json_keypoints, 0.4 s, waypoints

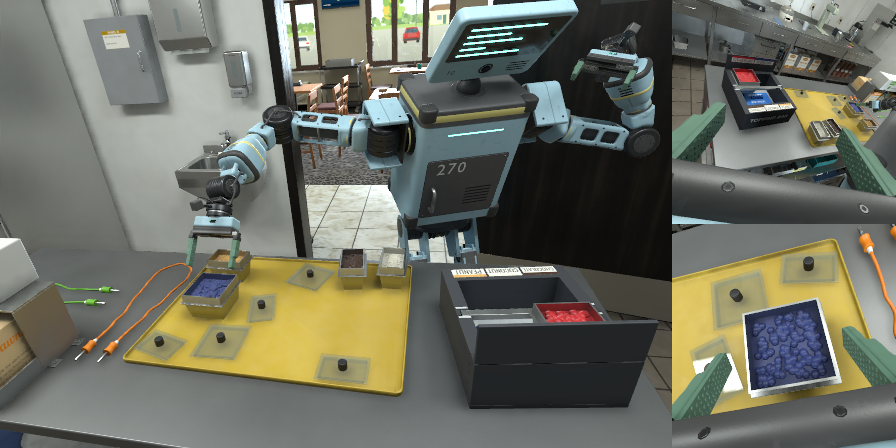R 274 -788 129, 63 -25 -73, -36 -93 0, 110. L 235 286 481, 61 -73 -30, -72 -67 19, 110. Base. Camera 1200 -570 653, -89 12 -44, 17 98 -7
{"right": {"points": [198.7, -758.1, 217.1, 298.0, -727.4, 128.6, 250.9, -848.5, 129.2]}, "left": {"points": [161.9, 374.0, 517.1, 188.1, 242.3, 493.1, 281.3, 329.5, 468.4]}, "base": [0.0, 0.0, 0.000]}

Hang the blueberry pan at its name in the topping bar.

{"right": {"points": [224.0, -765.2, 175.0, 323.7, -735.6, 86.6, 275.1, -856.2, 87.1]}, "left": {"points": [162.1, 373.9, 517.1, 188.4, 242.2, 493.1, 281.6, 329.4, 468.3]}, "base": [-0.1, -0.1, 0.000]}
